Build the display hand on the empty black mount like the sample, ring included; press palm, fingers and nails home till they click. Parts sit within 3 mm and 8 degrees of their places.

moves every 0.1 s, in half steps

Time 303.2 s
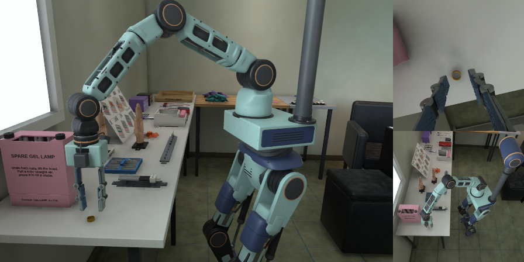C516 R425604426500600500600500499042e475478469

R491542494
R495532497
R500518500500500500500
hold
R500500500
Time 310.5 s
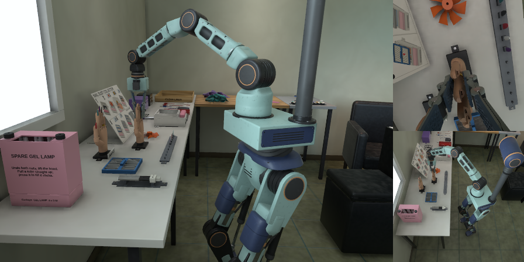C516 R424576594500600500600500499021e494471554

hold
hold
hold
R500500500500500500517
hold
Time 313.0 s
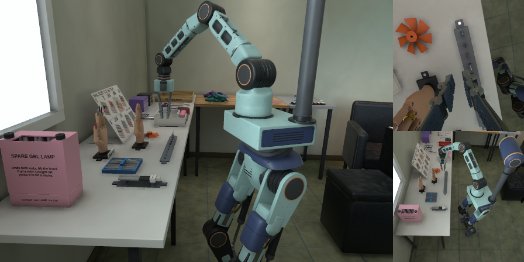C516 R456581609500600500600500499019e511462560

R544596518
R537598515
R525584512
R511560506
R502534502
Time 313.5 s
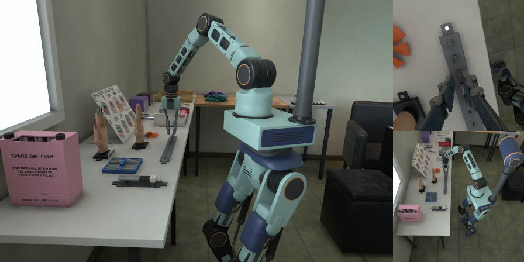C516 R463602612500600499600500499019e511473568

hold
hold
hold
hold
R500500500500500500481
hold
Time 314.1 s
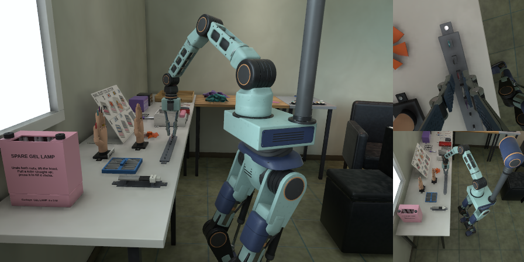C516 R463603612500600500600500499018e510474569

hold
hold
hold
hold
hold
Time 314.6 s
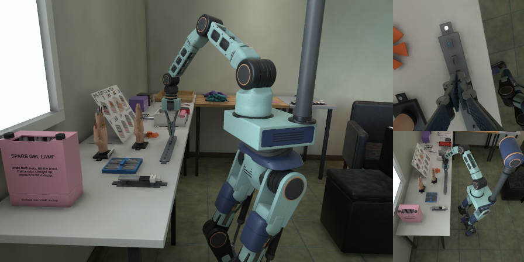C516 R463603612500600500600500499001e510474569

hold
R500492500
R498480498
R494460491
R484442479
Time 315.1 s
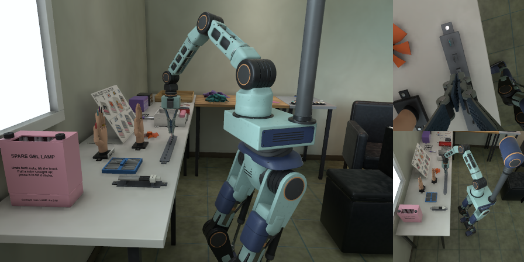C516 R462599611500600500600500499000e511471567

R473430462
R466428449
R459430443
R456434439
R454436438
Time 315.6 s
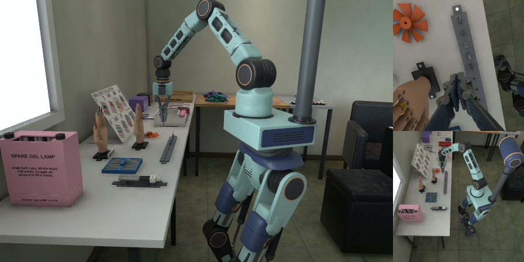C516 R453579597500600500600500499000e510458555

R453436436
R454438438
R450436438
R446436443
R444434450
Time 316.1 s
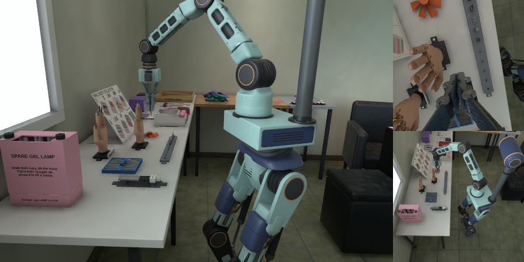C516 R440562580500600500600500499000e508451544

R436448463
R431476480
R442516495
R467556500
R490568502
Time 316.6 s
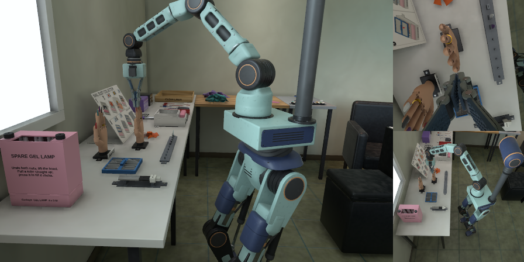C516 R425560575501600499600499499000e499457543

R500554502
R502530502
hold
R500502500
hold
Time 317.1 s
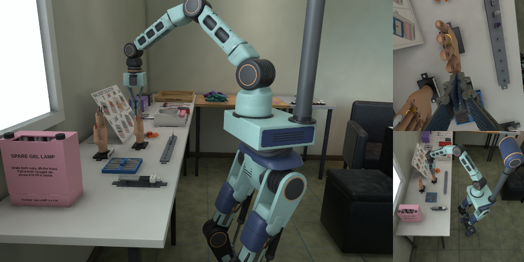C516 R425568575500600500600500499000e497459544

hold
R498504500
R496508501
R498510500
R500512500
R500518500
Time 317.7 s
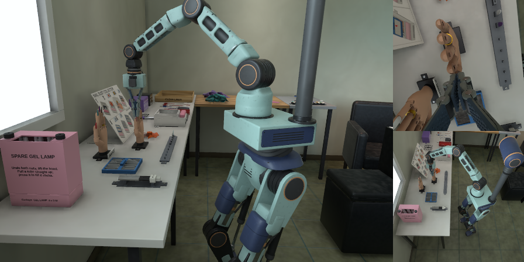C516 R425570575500600500600500499000e497460545

R500526500
R500522500
R500518500
R500510500
R500502500
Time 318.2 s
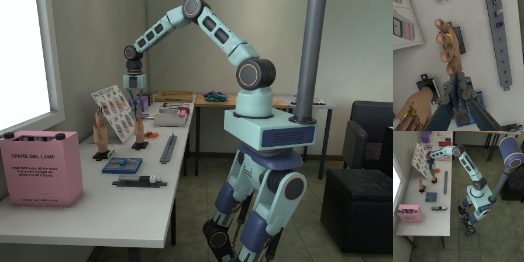C516 R425571575500600500600500499000e496460545

R500500500
hold
hold
R500498500500500500513
hold
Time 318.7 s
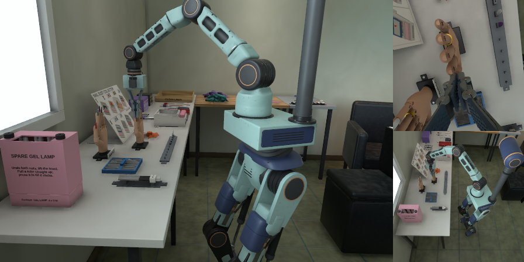C516 R425571575500600500600500499003e496460545

hold
hold
hold
hold
R500486500
R500460500
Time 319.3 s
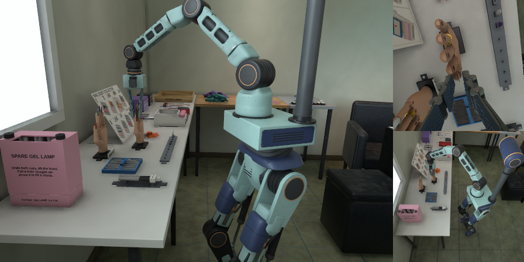C516 R425569575500600500600500499019e497460545

R505430507
R514412520
R530420541
R547456564
R558496581
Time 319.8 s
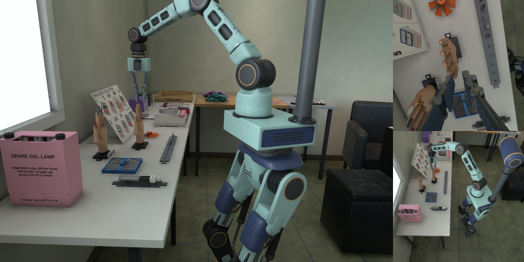C516 R429552581500600500600500499019e504453544

R561530584
R560550580
R557560575
R555564573
R555564573
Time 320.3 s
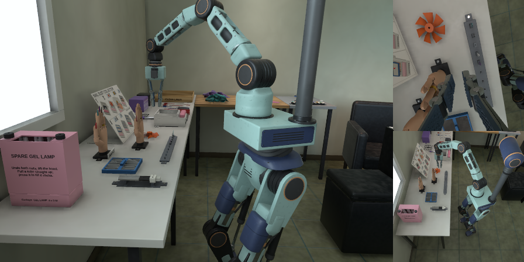C516 R446564605500600499600500499019e509459556

R552566572
R549568568
R546576562
R544582559
R536588548
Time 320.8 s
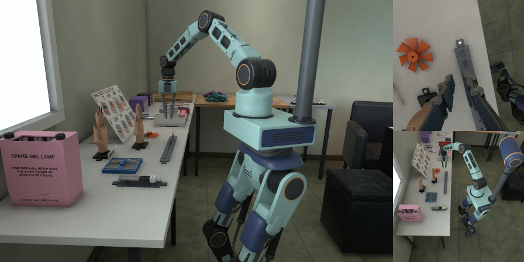C516 R459584623500600499600500499019e512472568

R527594536
R514584522
R506562509
R500534502
R500514498
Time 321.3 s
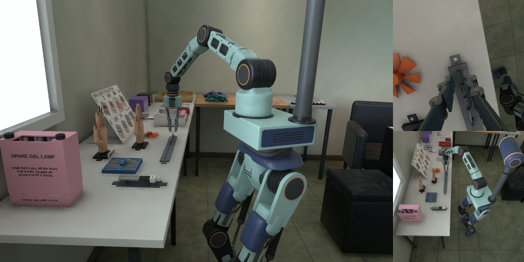C516 R463603629500600499600500499019e511484575

hold
hold
hold
R500500500500500500481
hold
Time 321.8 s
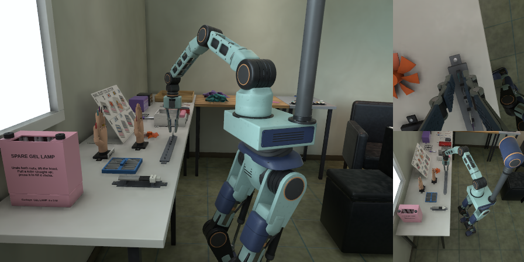C516 R463603629500600500600500499016e511484575

hold
hold
hold
hold
hold
